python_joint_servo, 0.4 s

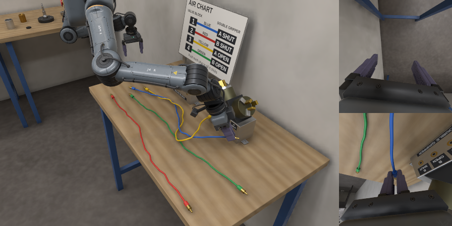R joints -24 58 39 76 -62 -28 76, 358 -756 96, 40 -24 -88, 53 85 0, 13. L joints -27 7 -13 133 0 -105 105, 258 190 42, 0 0 -100, -100 -1 0, 94. Torso joints 507. Base. Camera -115 -1340 747, 30 74 -61, 93 -38 -1
right.servo_j([-0.418, 1.005, 0.682, 1.335, -1.077, -0.486, 1.324])
right.gripper.move(0.013)
left.servo_j([-0.478, 0.114, -0.220, 2.327, 0.001, -1.834, 1.830])
left.gripper.move(0.094)
torso.move(0.507)
base.move(0.000, 0.000, 0.000)

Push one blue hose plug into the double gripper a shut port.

right.servo_j([-0.570, 0.941, 0.805, 1.478, -1.154, -0.360, 1.130])
right.gripper.move(0.000)
left.servo_j([-0.477, 0.115, -0.221, 2.326, 0.001, -1.834, 1.832])
